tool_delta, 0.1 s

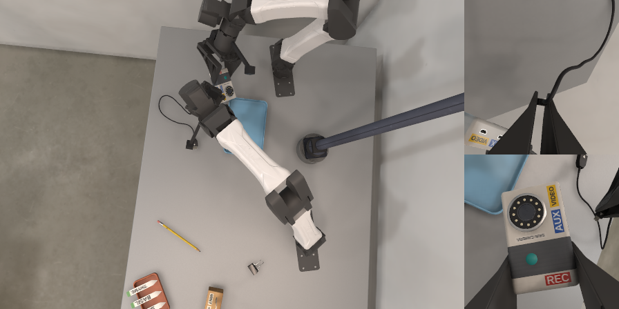R -16 885 363, -35 83 -44, -70 -54 -46, 60. L -98 893 281, -16 76 63, -84 -44 33, 10. Camera 1845, 2 99 13, 100 -2 0

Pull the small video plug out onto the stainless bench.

R519492504503506515490 L504486510508492488490
